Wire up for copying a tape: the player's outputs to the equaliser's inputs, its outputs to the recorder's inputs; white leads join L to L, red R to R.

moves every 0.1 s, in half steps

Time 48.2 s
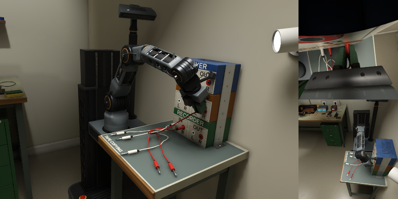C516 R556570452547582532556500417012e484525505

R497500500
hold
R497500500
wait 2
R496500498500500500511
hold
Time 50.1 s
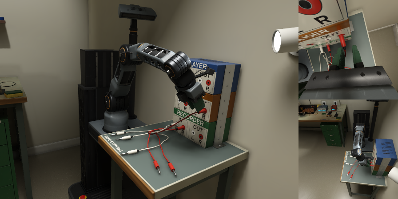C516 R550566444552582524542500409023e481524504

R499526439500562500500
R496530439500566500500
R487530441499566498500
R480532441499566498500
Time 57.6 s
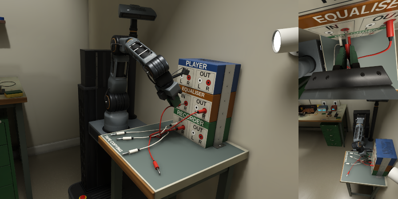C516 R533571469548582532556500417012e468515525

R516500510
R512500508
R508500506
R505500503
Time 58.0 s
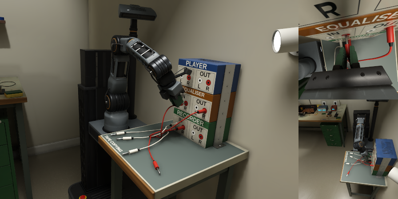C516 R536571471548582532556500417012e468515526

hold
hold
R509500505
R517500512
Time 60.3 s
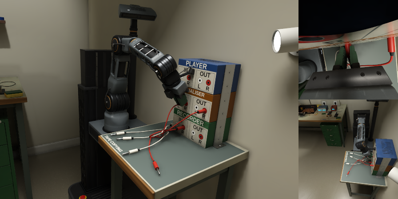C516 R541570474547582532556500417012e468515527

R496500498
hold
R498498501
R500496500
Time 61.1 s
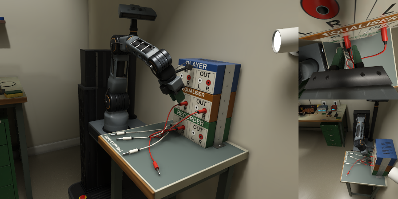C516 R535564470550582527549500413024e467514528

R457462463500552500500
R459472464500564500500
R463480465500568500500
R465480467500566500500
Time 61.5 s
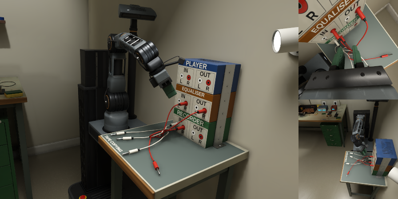C516 R526559462557582502504500400024e461513536

R463484465500566500500
R459490464500566500500
R454494460500566500500
R451498457500566500500
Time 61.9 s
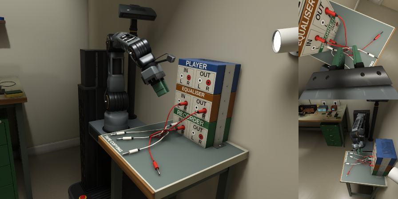C516 R517556454551582475456500410024e458514544

R449504454500566500500
R445510455500564500500
R442516452500562500500
R438520450500562500500
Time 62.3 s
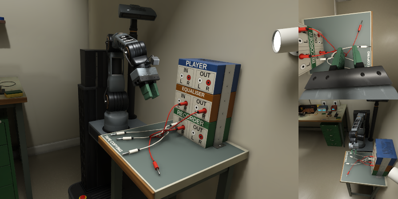C516 R505559444534582455420500440024e457514546

R437526449500562500500
R434530448500562500500
R433534447501560502500
R430536447501558502500
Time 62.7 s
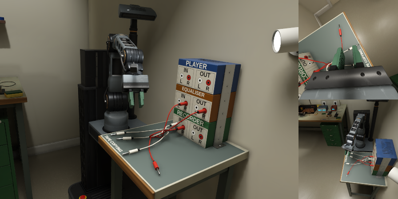C516 R490565433511583445402500481024e459513542

R435538450500558500500
R439540455500558500500
R450542461500558500500
R458542468500558500500
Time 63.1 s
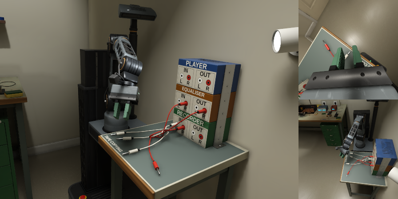C516 R478574424487583445403501524024e462514532

R472544479500558503500
R485546492500558503500
R510548509500558500500
R535548526499556498500
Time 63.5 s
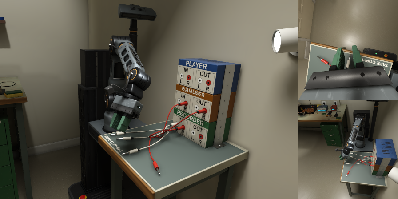C516 R477584423465582456422500562024e466515522

R557548541500550500500
R569548552500546500500
R565548550500540500500
R550546539500532500500
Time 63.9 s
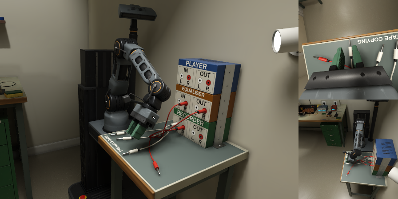C516 R491594433452582468445500584024e473518516

R528538524500520500500
R512528511500510500500
R503516503
hold
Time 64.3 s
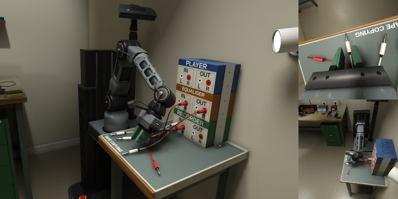C516 R493599435449581472451500587024e477519513

hold
hold
hold
R492516496
R485532492
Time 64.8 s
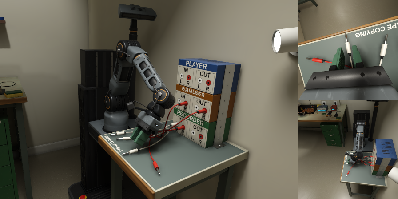C516 R492601435450582472451500587024e477520512

R485542492
R489540496
R493528498
R496514498
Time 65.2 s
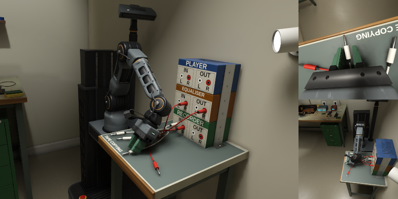C516 R490608434449582472451500587024e478521509

R500506500
R500504500
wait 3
R500504500502500499476
hold
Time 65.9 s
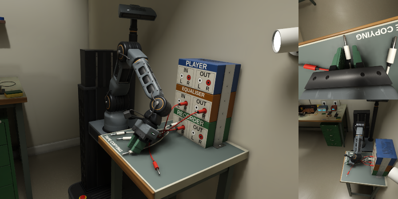C516 R490608434450582472451500587024e478521509

hold
hold
hold
hold
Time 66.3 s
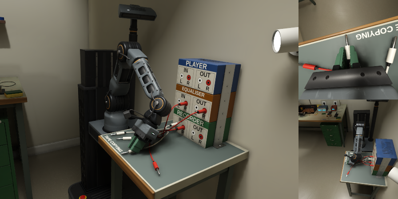C516 R490608434450582472451500587012e478521509

hold
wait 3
R499486498
R500464500
R498428504499494498500
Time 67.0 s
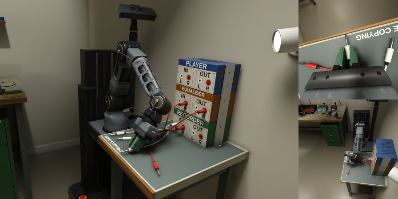C516 R490605434450582472451499587012e477520510

R496406508499484498500
R489416522503464497500
R488442533505446496500
R491460536503438497500
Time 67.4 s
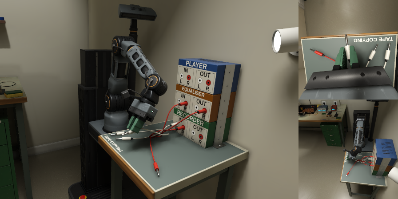C516 R488588438460584462431500572012e468515525

R498472533503436497500
R508480525503436500500
R515482521503436500500
R521484519500438500500
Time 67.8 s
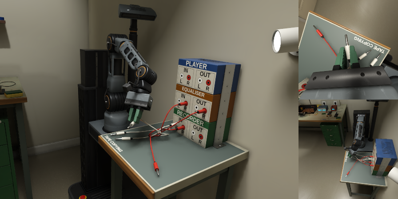C516 R490583444483585450405500532012e459513540

R524486516500438500500
R527488514500440500500
R529490513500444500500
R529490510498446501500
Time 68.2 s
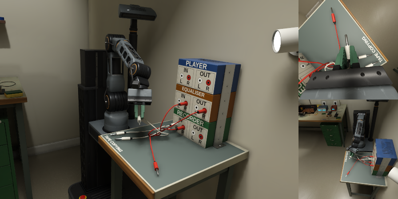C516 R495581447504585447400500493012e456514547

R529492510498446501500
R530492509498446501500
R533492509500448500500
R535490507499448498500
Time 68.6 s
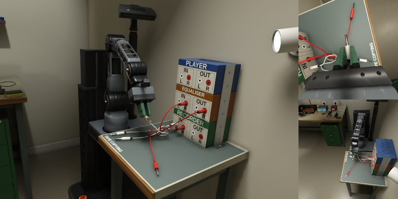C516 R502579449526584453413500451012e456514548

R535490507499446498500
R536490506499442498500
R541492505500440500500
R545490504498438501500
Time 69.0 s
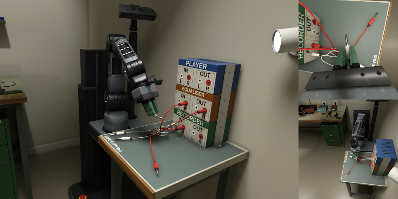C516 R509577451542584465436500424012e458513544

R545488504499436498500
R547488503499434498500
R548488502499432498500
R551488502500432497500
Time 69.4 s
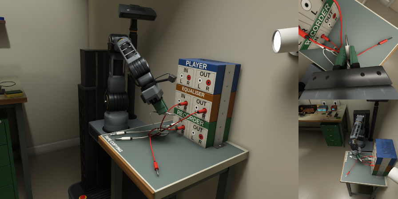C516 R520574451555583491485500401012e462514533

R554488502500432497500
R555488504500432497500
R555488507500434497500
R553490511500442497500
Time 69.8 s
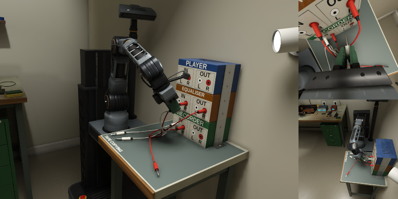C516 R532571452554582520535500406012e470516518

R549494512500454500500
R539498512500472500500
R526500512500486500500
R512500508
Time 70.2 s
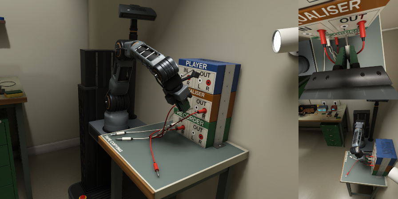C516 R540571455548582532556500417012e475519512

hold
R500500500
hold
hold
R507498502502500499500
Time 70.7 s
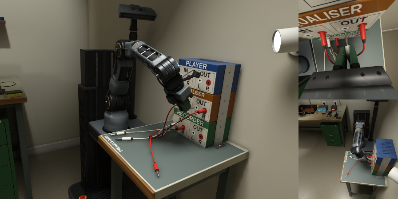C516 R541571455548582532556500417012e475519512

R512498505
R515500508
R516500510
R513500510
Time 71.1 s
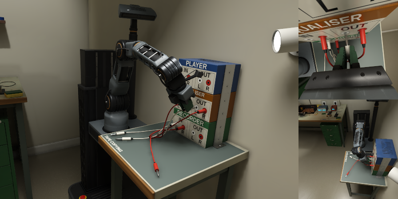C516 R544570457548581533556500417012e476519512

R512500508
hold
hold
hold
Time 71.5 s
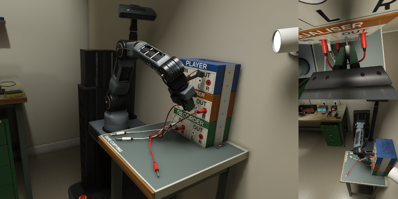C516 R546570458548581533557500418012e476519513

R508500506
R517498512
R521498513
R521500513
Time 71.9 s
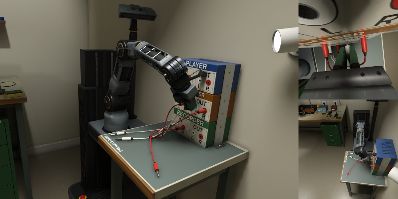C516 R548570460547582533556500417012e477519513

R520500515
R521500513500500497500
R524500516
R521500513
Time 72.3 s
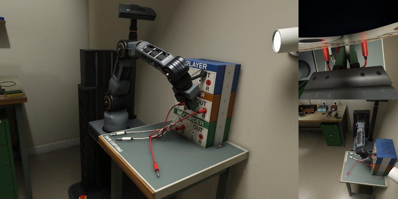C516 R550570461547582532556500417012e478519514

R516500510
hold
hold
R507500505
R501500502500500500500
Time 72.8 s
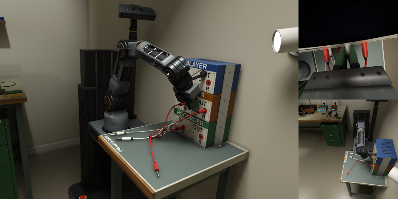C516 R551570462547582532556500417012e478519514

R500500500
R499500498
hold
R499500498
hold
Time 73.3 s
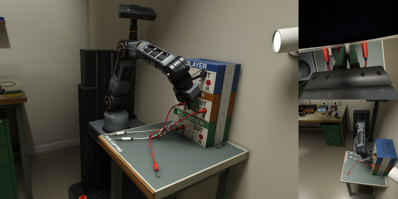C516 R551570462547582532556500417012e478519514

hold
R497500497500500500512
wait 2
R496498498
hold
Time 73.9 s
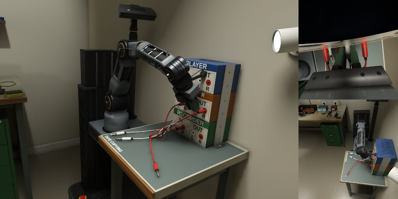C516 R550571461547582533556500417015e478519514

R501500502
R496494498
R484480490
R468466474500510500500
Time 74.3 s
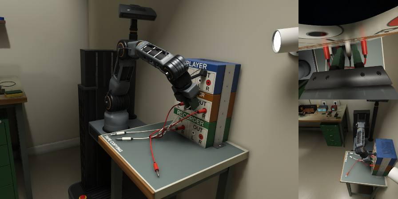C516 R549568460547582532556500417024e477519514

R456460453500528500500
R449464441502546499500
R452474436502560499500
R454484435500568500500
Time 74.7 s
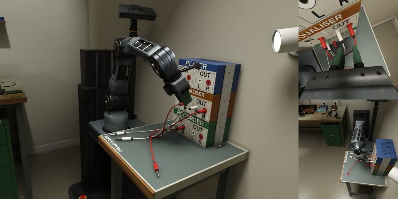C516 R539561449556581517528501404024e472518516

R452488433500570500500
R447490433499568498500
R441492429499566498500
R436496429499566498500
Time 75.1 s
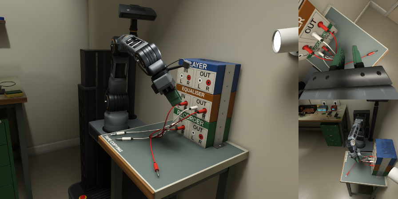C516 R527559434557581487478501403024e468516519

R430498428500566500500
R431510433500566500500
R439526439500566500500
R453546453498564501500
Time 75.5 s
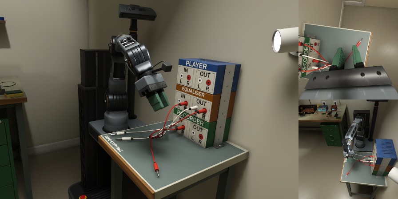C516 R513561420545581462434501425024e466516520

R472564466498560501500
R488576479500554500500
R501584489501550502500
R509586495501544502500
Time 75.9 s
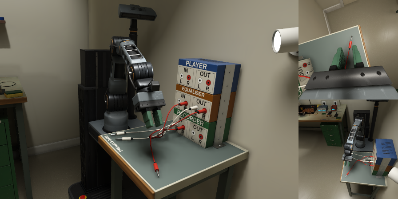C516 R509577414525581447409500458024e468516518

R512584498500540500500
R509578498502534499500
R507568496502528499500
R505554493502520499500
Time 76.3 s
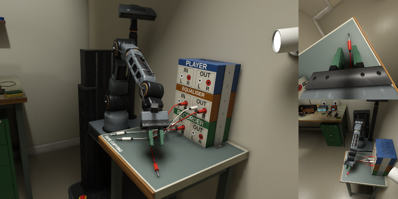C516 R511593414511582443402501482024e472519512

R504538492500512500500
R502522496500506500500
R502508499
hold
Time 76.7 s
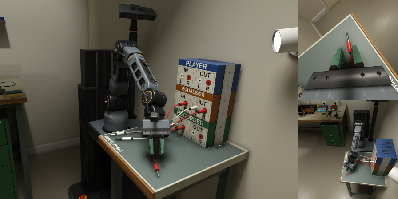C516 R511599413507582443401501488024e474520509

hold
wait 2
R501518492
R501536486501498502500
R500546484
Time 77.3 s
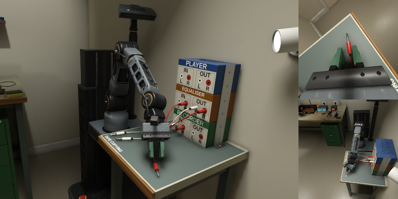C516 R512603411507582443401500488024e475522507

R501542489
R501530494
R500514497
hold
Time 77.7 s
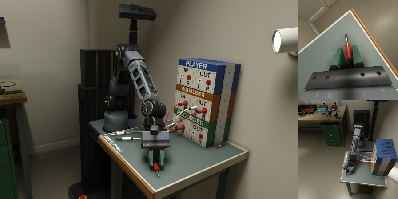C516 R512608409507582443401500487024e477523503

hold
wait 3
R499508498500500500476
hold
hold
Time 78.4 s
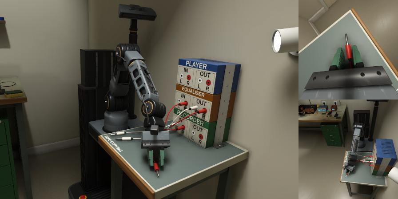C516 R512608409507582443401500487024e477523503

hold
hold
hold
hold
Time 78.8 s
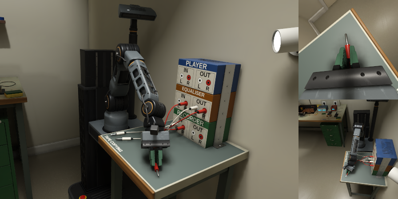C516 R512608409507582443401500487012e477523503

hold
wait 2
R502490499
R500470497
R499434498500496500500
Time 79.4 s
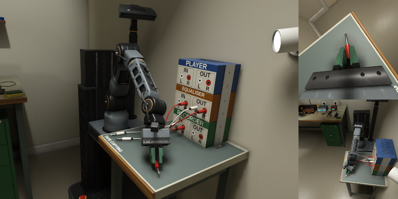C516 R512606409507582443401500487012e476523504

R494412499500492500500
R490414500500482500500
R487428497500470500500
R485438497503464500500
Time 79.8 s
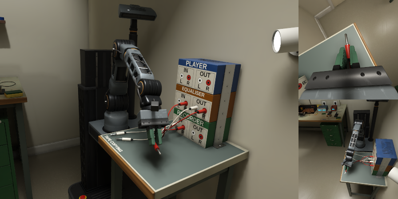C516 R510587409517582446404500471012e472519511

R486440499501460502500
R493442504500456500500
R502440512500450500500
R514438520498446501500
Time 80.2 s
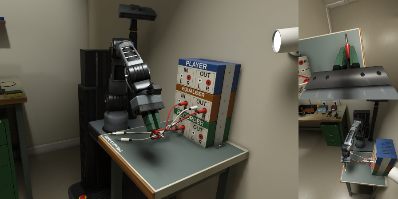C516 R509574411534582455420501440012e468518513

R525436526498442501500
R535438536500440500500
R542442541500438500500
R545448545499436498500
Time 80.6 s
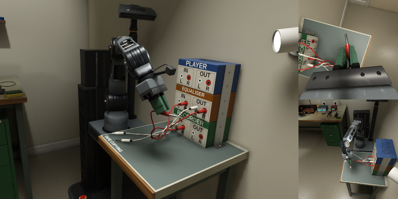C516 R517561419551582474454500411012e467518513

R548452546499436498500
R551456546500436500500
R554460549500436500500
R555462551500436500500
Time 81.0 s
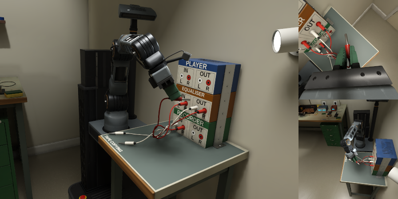C516 R528551429558581499499500400012e470519510

R555464551500436500500
R556466552501436502500
R556468552501440502500
R555474548500450500500
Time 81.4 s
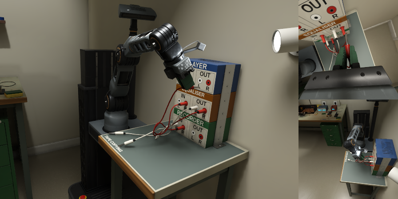C516 R539543440552582525544500410012e477524502

R550482542502462499500
R538490531502478499500
R525496521500490500500
R510500509
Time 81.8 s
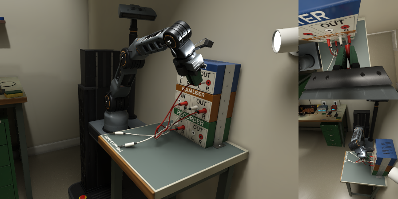C516 R546541446548581533556500417012e482527499

hold
hold
hold
hold
R507500502
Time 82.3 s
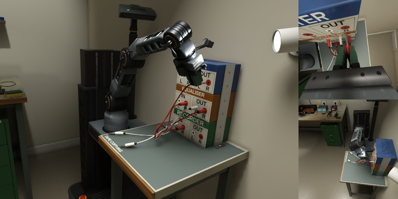C516 R547542446548581533556500417012e483527500

R511500504
R516500507
R516500510
R513500510
